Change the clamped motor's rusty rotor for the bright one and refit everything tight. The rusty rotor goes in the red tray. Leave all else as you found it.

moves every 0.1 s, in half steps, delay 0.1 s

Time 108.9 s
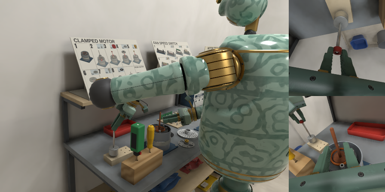C516 R529599494404527504505500600030e640575536 L472598457449585486526500403018e476542397

R487508500 L500526500
R477514500 L500550500
R472518501 L503564499
R472518501 L503566499
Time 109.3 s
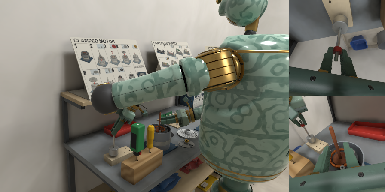C516 R526602494404527504505500600030e637576535 L472605457449585486526500404018e477546397

R483510500 L504560499
L502550501
L502536501
L502524501
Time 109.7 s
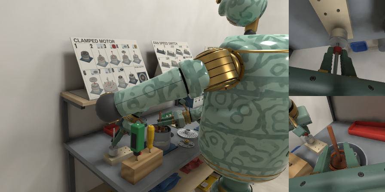C516 R523604494404527504505500600030e634577534 L472617457449585486526500403018e480553397

L503514499
hold
hold
hold
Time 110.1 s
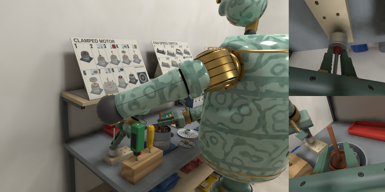C516 R523604494404527504505500600030e634577534 L472619457448584487526500403018e481555397

hold
R500500500500500500470 L502500501501500498514
hold
hold
hold
